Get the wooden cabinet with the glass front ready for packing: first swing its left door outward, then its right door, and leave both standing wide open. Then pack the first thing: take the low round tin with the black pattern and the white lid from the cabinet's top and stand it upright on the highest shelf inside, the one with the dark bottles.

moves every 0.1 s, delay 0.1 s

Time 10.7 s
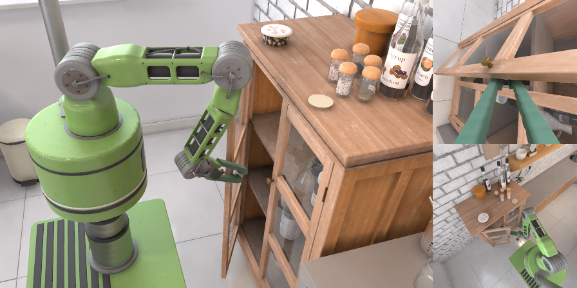C539 R522774544556566550555425537014e511630502

R448499513491502511500
R449499516491503510500
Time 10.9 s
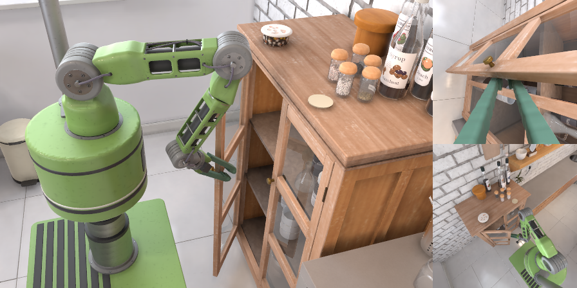C539 R510774547551574545562433540014e510627514

R451499519492503510500
R452499521492503509500
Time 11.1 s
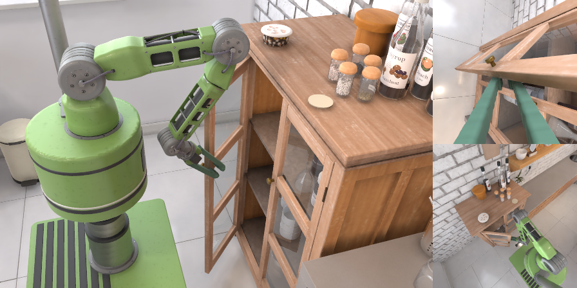C539 R500774551546580539567440543014e507624532

R456499522492503508500
R459500525493503507500
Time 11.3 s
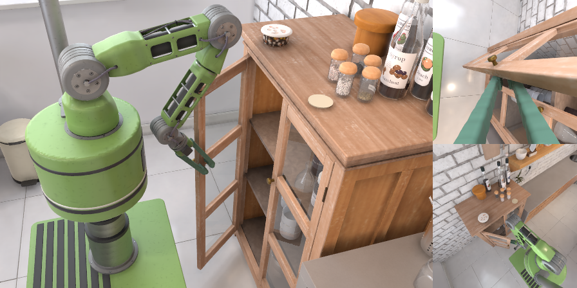C539 R492774555543583534571445544014e503622542

R463499527494504505500
R464498529495504503500
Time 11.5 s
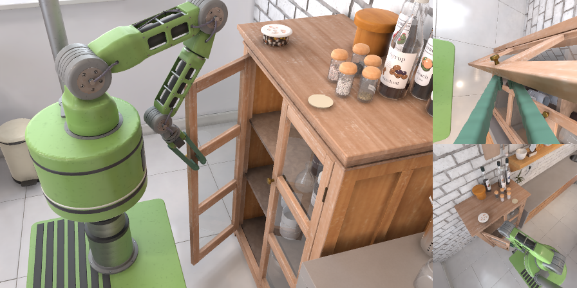C539 R482774562540587528575452544014e485617570

R465497532496503502500
R467494535497503501500
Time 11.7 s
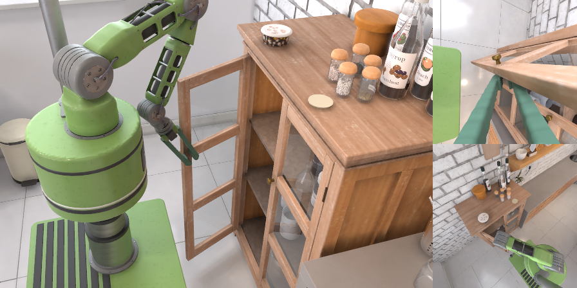C539 R476773567540588525577453544014e477616578

R469491538498504500500
R470489542499504499500
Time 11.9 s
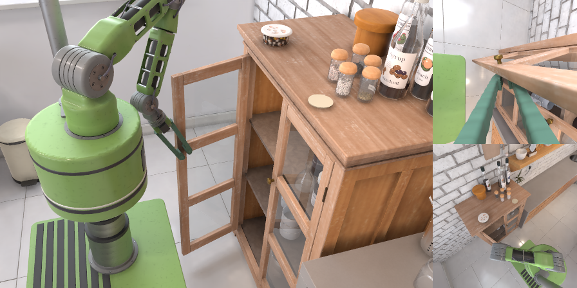C539 R468771578540589521578454542014e450609594

R472489544500504499500
R476489544501504499500
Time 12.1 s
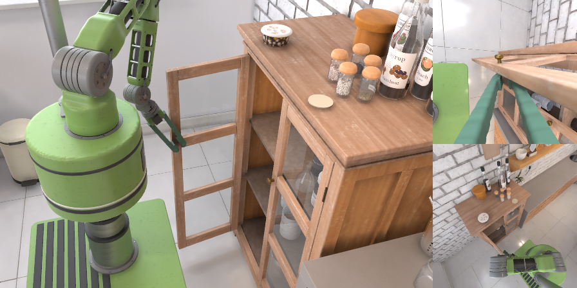C539 R461769587542589520579453540014e434603598

R480489541501504499500
R485490537502503499500
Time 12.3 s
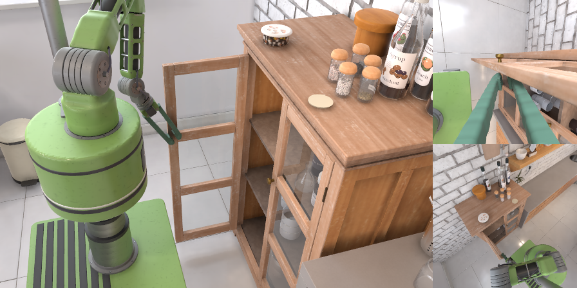C539 R457766597544588518580452537014e424599599

R489492532502502499500
R493494526502502499500
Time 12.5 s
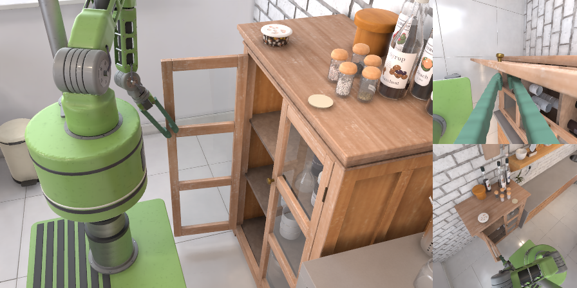C539 R455765602545587519580451535014e420597599

R495495521502502499500
R497496514
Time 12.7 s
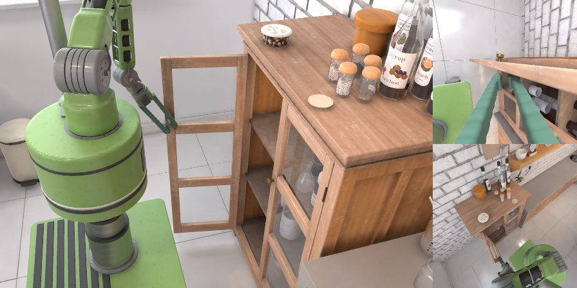C539 R453763609546587519580450532014e415595598

R498497509
R499499504
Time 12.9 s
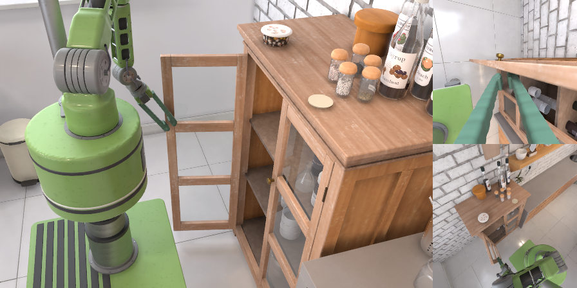C539 R453763611546587519580450532014e415595598

hold
hold
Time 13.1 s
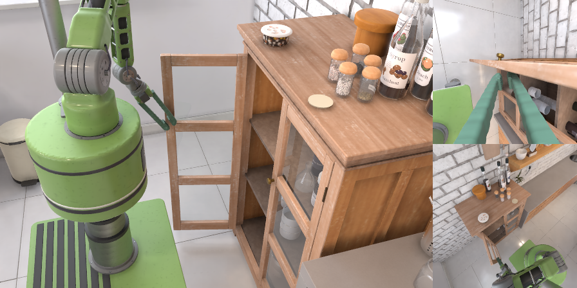C539 R453763611546587519580450532014e415595598

R502499499
R512496494500502498500
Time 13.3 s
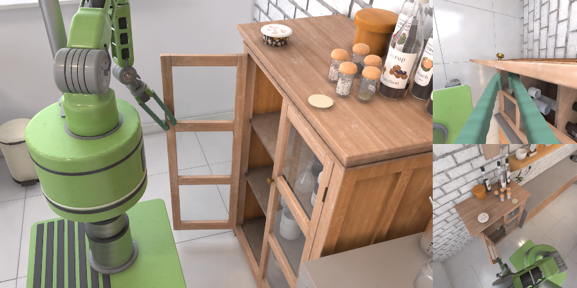C539 R453763611546587519580450532014e415595598

R524493489499505497500
R536490483499507496500
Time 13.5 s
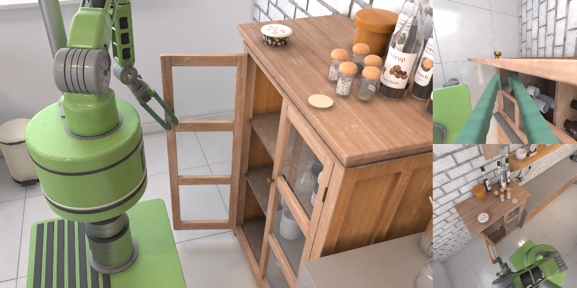C539 R458761608549586517580448530014e418594597

R545486478498508494500
R549484476498509494500
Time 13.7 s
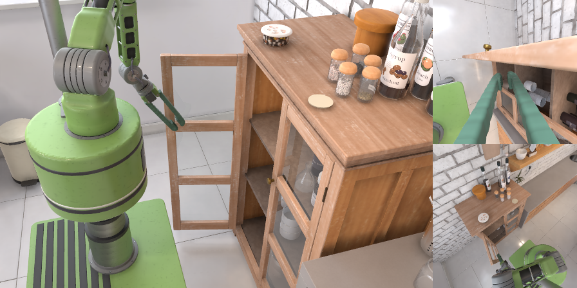C539 R465759605552584514580446527014e421593596

R548485477498509494500
R548485477498509493500
